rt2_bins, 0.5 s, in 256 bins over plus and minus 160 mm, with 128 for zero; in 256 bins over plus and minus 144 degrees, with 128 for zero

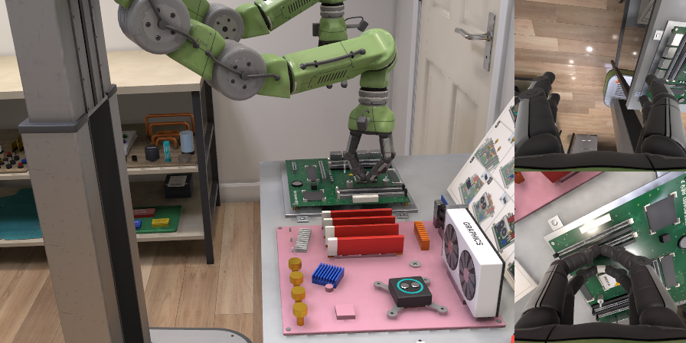R 498 -2 52, -4 -14 -99, -95 32 0, 0, tips 18 -6 146, 18 7 146, -18 14 147, -18 -12 147. L 435 356 168, 0 0 -100, 13 -99 0, 126, tips 18 74 147, 18 -74 147, -18 -74 147, -18 74 147. Base. Camera 368 -1186 588, -8 91 -41, 100 7 -4

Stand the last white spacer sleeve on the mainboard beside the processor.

0 124 127 134 128 128 126 254 128 128 128 128 128 128 128 128 128 128 128 128 128 128 128 128 128 128 0 128 128 128 128 128 128 128 128 128 128 128 128 128 128 128
